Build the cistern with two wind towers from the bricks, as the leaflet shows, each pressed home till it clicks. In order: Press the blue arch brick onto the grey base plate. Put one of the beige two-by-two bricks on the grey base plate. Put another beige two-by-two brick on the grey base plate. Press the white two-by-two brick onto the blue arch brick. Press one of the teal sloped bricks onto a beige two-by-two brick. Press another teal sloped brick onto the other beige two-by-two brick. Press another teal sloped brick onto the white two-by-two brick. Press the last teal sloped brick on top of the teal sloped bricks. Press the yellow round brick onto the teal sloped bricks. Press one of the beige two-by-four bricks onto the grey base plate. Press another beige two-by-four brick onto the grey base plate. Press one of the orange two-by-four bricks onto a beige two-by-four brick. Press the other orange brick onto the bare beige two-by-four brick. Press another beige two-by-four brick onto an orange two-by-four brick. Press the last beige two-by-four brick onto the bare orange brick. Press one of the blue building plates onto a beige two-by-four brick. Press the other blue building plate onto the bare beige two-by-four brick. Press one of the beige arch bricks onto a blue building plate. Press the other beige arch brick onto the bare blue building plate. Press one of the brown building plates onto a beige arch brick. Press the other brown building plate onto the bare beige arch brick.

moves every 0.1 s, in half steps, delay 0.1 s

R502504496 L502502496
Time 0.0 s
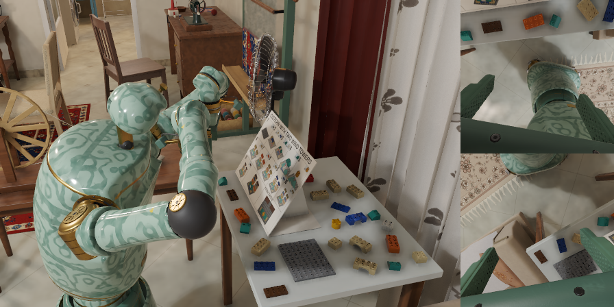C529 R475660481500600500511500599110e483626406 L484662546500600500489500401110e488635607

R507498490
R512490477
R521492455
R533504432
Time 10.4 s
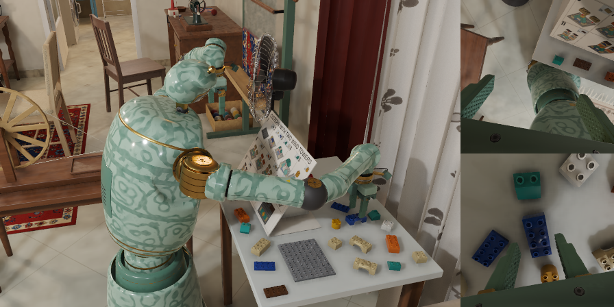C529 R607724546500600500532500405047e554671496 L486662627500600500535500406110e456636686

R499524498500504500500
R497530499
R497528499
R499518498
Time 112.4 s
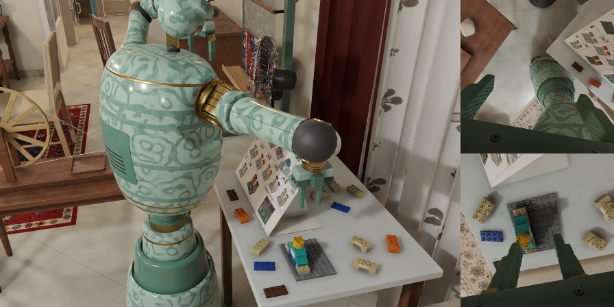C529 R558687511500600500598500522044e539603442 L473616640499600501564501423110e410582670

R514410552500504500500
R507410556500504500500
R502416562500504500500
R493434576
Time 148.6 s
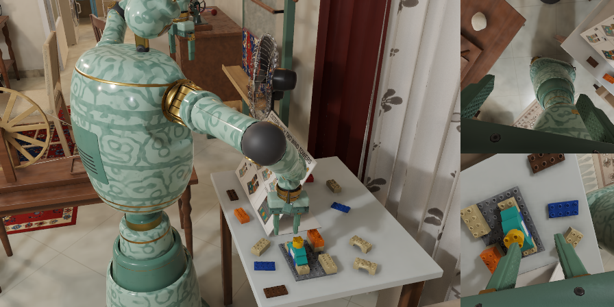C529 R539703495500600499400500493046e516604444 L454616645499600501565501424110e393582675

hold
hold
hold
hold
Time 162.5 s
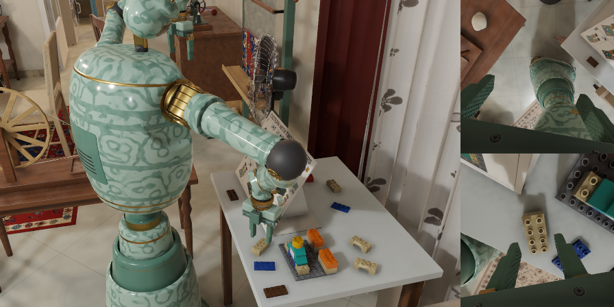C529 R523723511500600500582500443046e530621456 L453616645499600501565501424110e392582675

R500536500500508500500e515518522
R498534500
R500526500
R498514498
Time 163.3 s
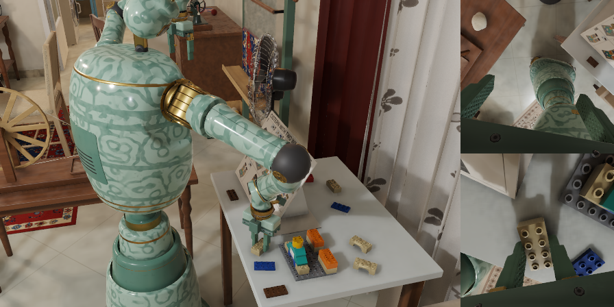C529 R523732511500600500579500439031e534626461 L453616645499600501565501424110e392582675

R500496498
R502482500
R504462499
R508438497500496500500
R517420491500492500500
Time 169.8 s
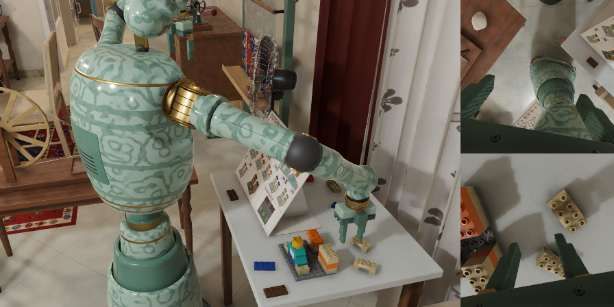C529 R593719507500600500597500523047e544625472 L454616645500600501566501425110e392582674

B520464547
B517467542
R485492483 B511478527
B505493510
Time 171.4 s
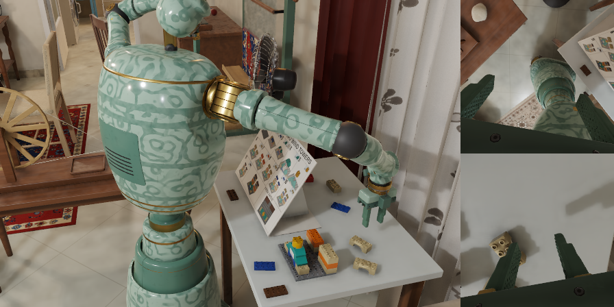C529 R613719526500600500593500536047e568623480 L457616644499600501576501434110e390582664

R480498584500504500500
R478502598
R476504604500502498500
R474504604500504498500
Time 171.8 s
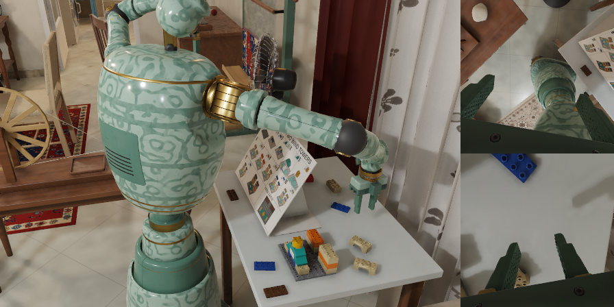C529 R610717543500600500594500535047e571625488 L457617644499600501576502435110e390582664

R474504602
R474504604500504500500
R476502604
R474502604502502500500
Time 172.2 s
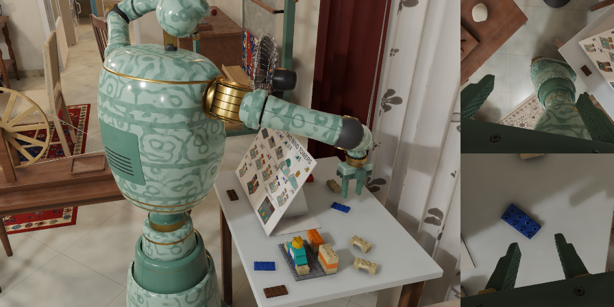C529 R605718566500600499595500532047e574629505 L457617644499600501576502435110e390582664

R474504600502502498500
R474504598500504498500
R476506588
R480512564
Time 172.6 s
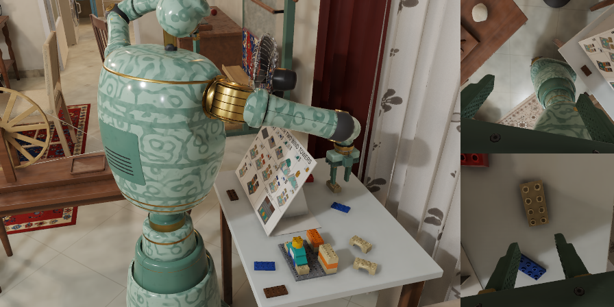C529 R600719589500600499596501530047e572633524 L457617644499600501576502435110e390582664

R486516532
R492512508
hold
hold
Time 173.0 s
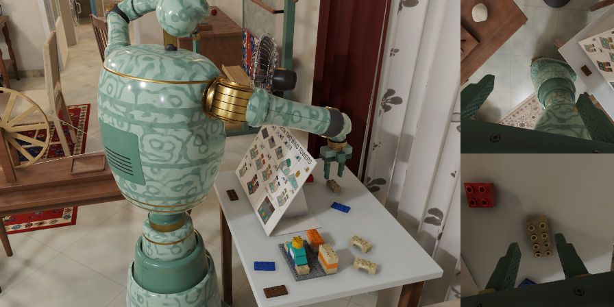C529 R597722599499600499596501529047e569636535 L457617644499600501576502434110e390582664

hold
hold
hold
R494500494
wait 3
R498508488500504500500
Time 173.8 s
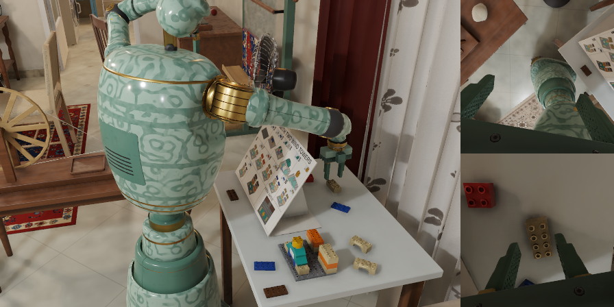C529 R597722599500600500596500529047e569636535 L457617644499600501576502435110e390582664

R502516482
R500526484
R498532488
R494532492
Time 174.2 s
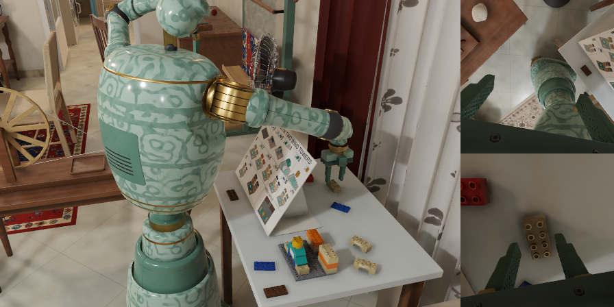C529 R598726597499600500596501527047e568638535 L457617644499600501576502435110e390582664

R492524494
R494510494
R494500492500502498460
R492496494500502498460
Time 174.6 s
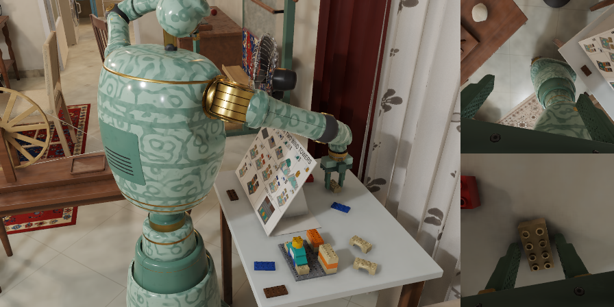C529 R599731597499600499596501527047e566641537 L457617644499600501576502435110e390582664

R492496494500500500460
R492496494500498500490
R492494494500500500490
R490482492500502500490
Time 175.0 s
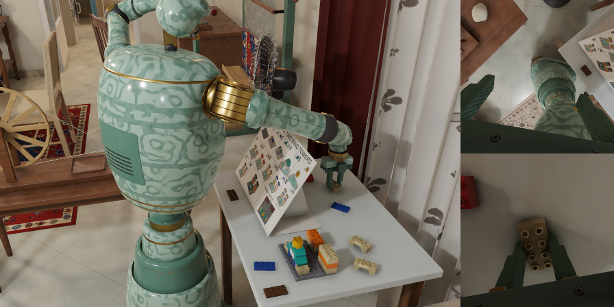C529 R599731597500600499596501527031e566641537 L457617644499600501576502435110e390582664

R488468486500506498500
R486458466500528498500
R482456446502550500500
R482466430502568500500
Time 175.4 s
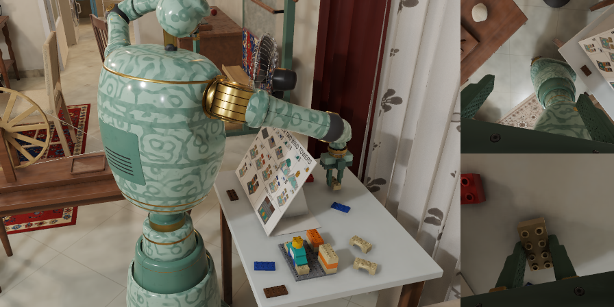C529 R598726594501600500598499517031e570637531 L457617644499600501576502434110e390582664

R480476424500576500500
R478482422500578502500
R478486422500578502500
R480488422498578500500
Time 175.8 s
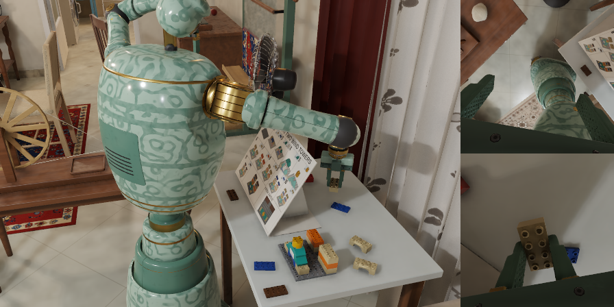C529 R594719579500600501593500464031e573633512 L457617644499600501576502435110e390582664

R478490420498580500500
R478490416500578500500
R480490410500578500500
R480490402500578500500
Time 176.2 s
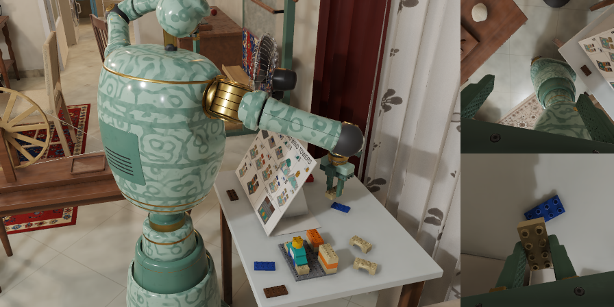C529 R590716562501600500558500418031e571630495 L457617644499600501576502435110e390582664

R482490400500578500500
R482490400500578500500
R480490398500578500500
R476490406500576500500
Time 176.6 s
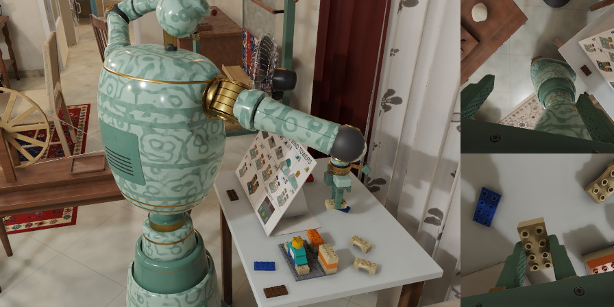C529 R587714541500600500501500400031e566623477 L457617644499600501576502435110e390582664

R470490416500576500500
R462490432500578500500
R454490448500578500500
R448494456498578500500
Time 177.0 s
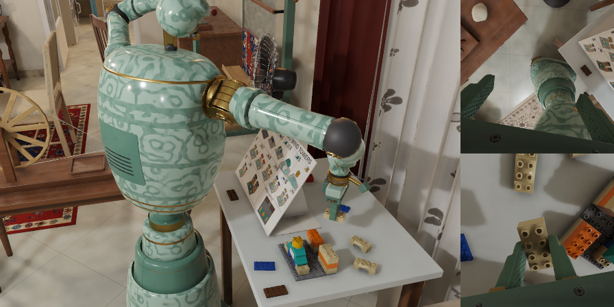C529 R581711524500600500446501416031e559613464 L457617644499600501576502435110e390582664

R448500462498576500500
R452514466500572500500
R458526470500564500500
R472534480500540500500
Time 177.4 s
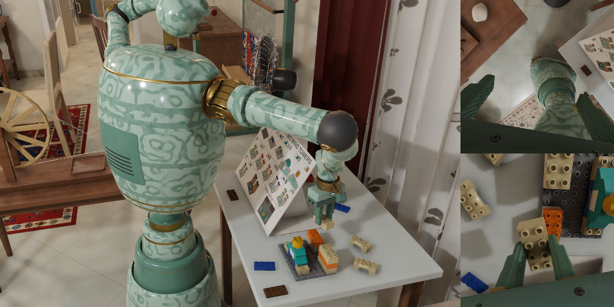C529 R570711516500600500409500459031e555607460 L457617644499600501576502435110e390582664

R486534490500518500500
R494522496
hold
hold
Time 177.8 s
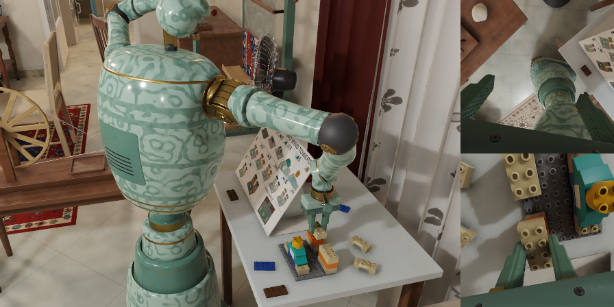C529 R567717513499600500403499477031e556609461 L457617644499600501576502434110e390582664

hold
R496506502
R492508506500502500500
R492510504
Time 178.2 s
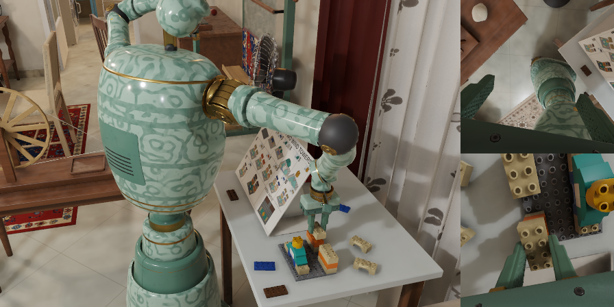C529 R566717514500600500403499477031e556609461 L457617644499600501576502435110e390582664

R496510498
R498512496
R498512496
hold
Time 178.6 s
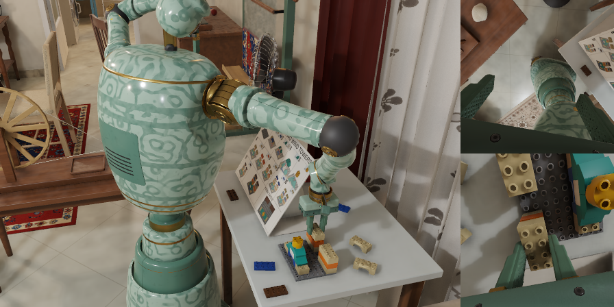C529 R566719514499600500403499478031e557611462 L457617644499600501576502435110e390582664

R500506496
R500504498
R500504500
R498504500
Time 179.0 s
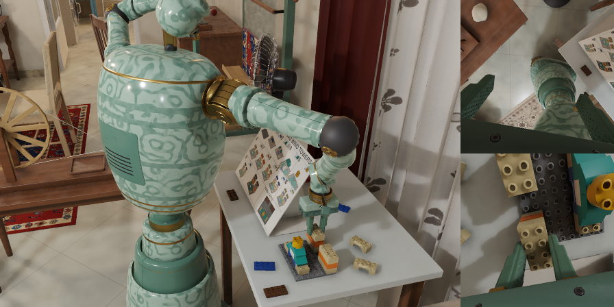C529 R566720514499600500402499478031e557611462 L457617644499600501576502435110e390582664

R494504498
R494504496
R496504492
R498510494
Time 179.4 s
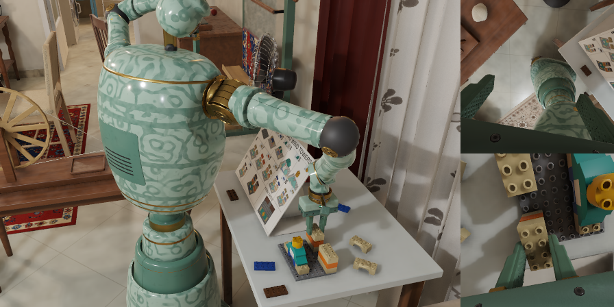C529 R566720515499600500403499478031e557612462 L457617644499600501576502435110e390582664

R500516496
R500522498
R500526498
R500524498
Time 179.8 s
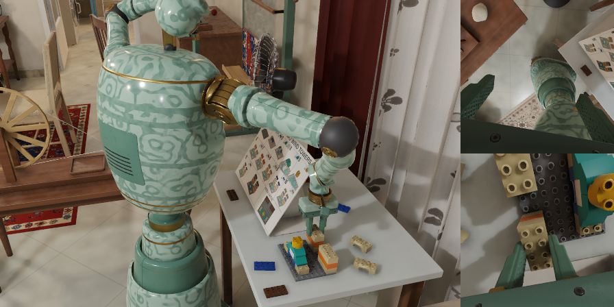C529 R566720514500600500403500478031e558612463 L457617644499600501576502434110e390582664

hold
hold
R500512498
R500504498500500500512
R500502498
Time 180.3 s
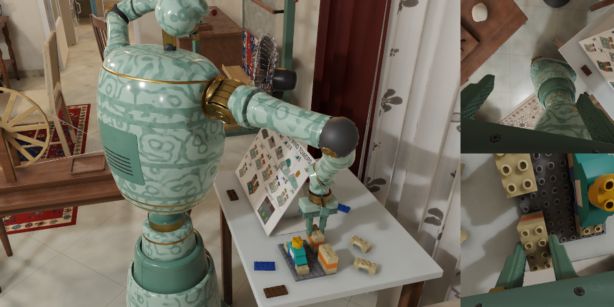C529 R566721514500600500403500478031e558612463 L457617644499600501576502435110e390582664

hold
hold
R498500498
R500486498
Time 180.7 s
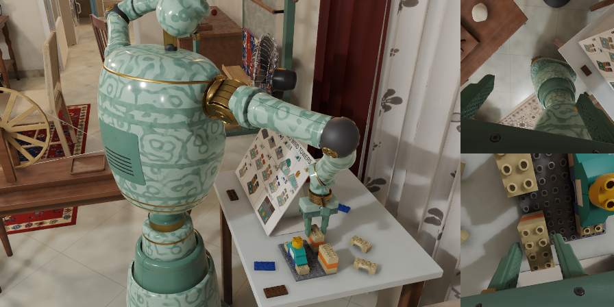C529 R566721515499600500403499478043e558612463 L457617644499600501576502435110e390582664

R506468500500496500500
R530456506500486498500
R556450514500476500500
R576450522500470500500
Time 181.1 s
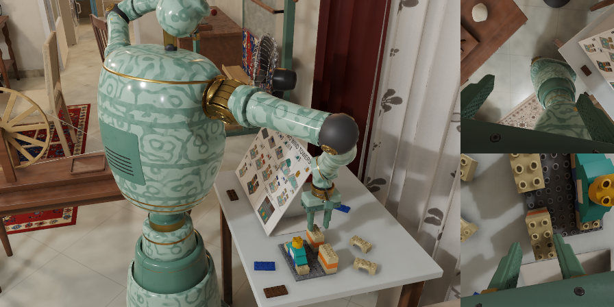C529 R569714515500600500404500473043e556609461 L457617644499600501576502435110e390582664

R586452530500470500500
R586456540500468500500
R580462554500466500503
R570476568500468500500
